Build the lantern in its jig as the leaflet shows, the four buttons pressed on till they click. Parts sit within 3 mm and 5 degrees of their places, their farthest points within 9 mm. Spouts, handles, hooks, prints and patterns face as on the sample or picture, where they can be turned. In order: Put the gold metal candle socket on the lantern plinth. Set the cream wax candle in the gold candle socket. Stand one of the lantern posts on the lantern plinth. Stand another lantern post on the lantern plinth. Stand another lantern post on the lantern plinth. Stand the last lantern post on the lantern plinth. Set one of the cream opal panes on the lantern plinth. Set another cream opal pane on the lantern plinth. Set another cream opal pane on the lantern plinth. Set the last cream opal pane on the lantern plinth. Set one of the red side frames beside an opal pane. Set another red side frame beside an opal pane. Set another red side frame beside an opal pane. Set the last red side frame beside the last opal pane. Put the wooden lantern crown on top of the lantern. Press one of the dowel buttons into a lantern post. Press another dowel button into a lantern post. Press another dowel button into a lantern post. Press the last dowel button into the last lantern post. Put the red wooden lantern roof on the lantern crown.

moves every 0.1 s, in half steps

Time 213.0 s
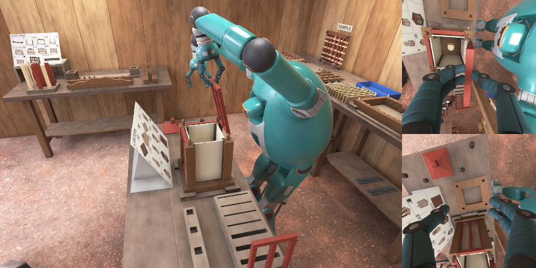C531 R496613570501600499600500506073t500454646i512545646m488545646e523573637 L511578488521598499595479522007t500512644i512487646m488487646e540539429

hold
L500498500
hold
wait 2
L501504503
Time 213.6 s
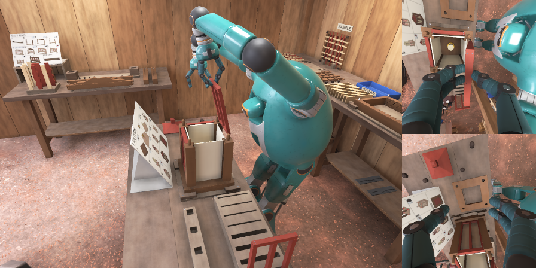C531 R496613570501600499600499506073t500454646i512545646m488545646e523573637 L511578487522598499595479522007t500512644i512487646m488487646e541539429

L501508503
L501510503
L499508502
L500508500e503498497
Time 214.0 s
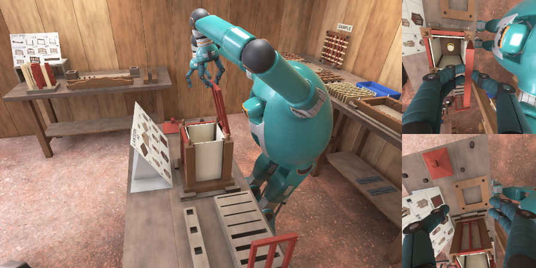C531 R496613570501600499600499506073t500454646i512545646m488545646e523573637 L511579488521598499595479522007t500512644i512487646m488487646e540539429

L500506500
L499502502
L495502502
L494500504
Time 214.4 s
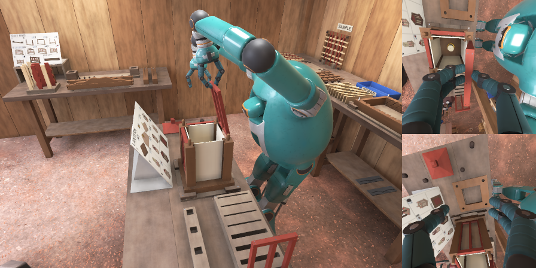C531 R496613570501600499600499506073t500454646i512545646m488545646e523573637 L511580488522598499595479522007t500512644i512487646m488487646e540539429

L497500503
L508500501501500507500
L521502498501500512500
L528502497501500513500
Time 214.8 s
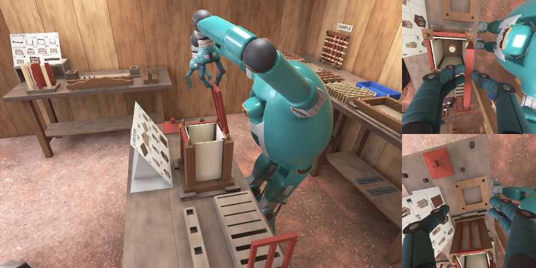C531 R496613570501600499600499506073t500454646i512545646m488545646e523573637 L512581488517598499596483522007t500512644i512487646m488487646e542538427

L528502497501498513500
L518500499500498509500
L506500501501500503500
hold
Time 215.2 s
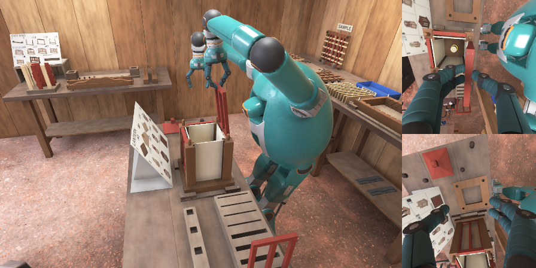C531 R496613570501600499600499506073t500454646i512545646m488545646e523573637 L516581488511599500597490523007t500512644i512487646m488487646e545537424

hold
L515504500499500508500
L532510501498500514500
L538518504497500516500e528486482
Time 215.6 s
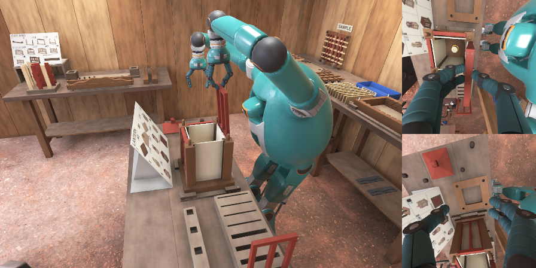C531 R496613570501600499600499506073t500454646i512545646m488545646e523573637 L519582488505600499597495522007t500512644i512487646m488487646e547536422

L531526505498500514500e522490486
L516536503499500508500e509498491
L504546500
L500568500
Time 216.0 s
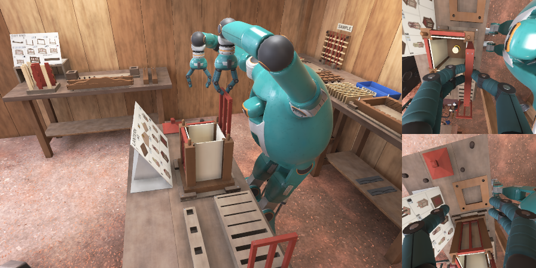C531 R496612570500600499600500506073t500454646i512545646m488545646e523573637 L523590489498600498597502522007t500512644i512487646m488487646e549536420

L498590499
L500594500
L500596500e477528496
L500596500
